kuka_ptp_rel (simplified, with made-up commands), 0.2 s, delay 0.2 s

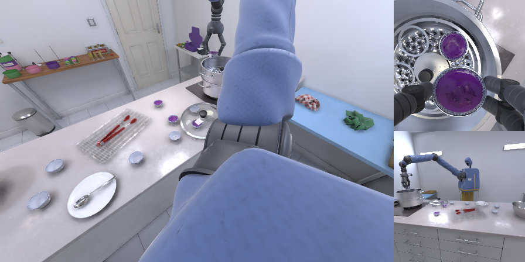R joints -18 129 -32 63 -56 55 76, 479 -1065 335, 0 0 -100, 100 1 0, 66, tips 0 -47 176, 15 41 178, -15 42 178. Torso joints 750. Base. Head -62 48. Camera 91 -81 664, 31 -58 -75, -88 -47 0

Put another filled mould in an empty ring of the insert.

PTP_REL {A1 -2.60, A2 -1.53, A3 -2.65, A4 -5.65, A5 1.76, A6 3.98, A7 -3.43}
GRIP(51.1)
